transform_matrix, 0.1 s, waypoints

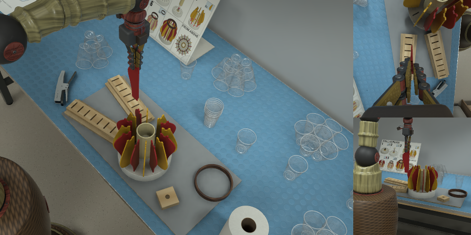R 631 240 1146, -1 0 -100, -96 -28 1, 3. Base. Camera 293 -598 2096, 32 49 -81, 90 -44 9
matrix: 0.278 -0.960 -0.013 0.631 -0.961 -0.278 -0.004 0.240 0.000 0.014 -1.000 1.146; gripper: 0.003
base: 0.000 0.000 0.000

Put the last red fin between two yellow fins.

matrix: -0.180 -0.984 -0.003 0.677 -0.984 0.180 0.000 0.196 0.001 0.003 -1.000 1.136; gripper: 0.000
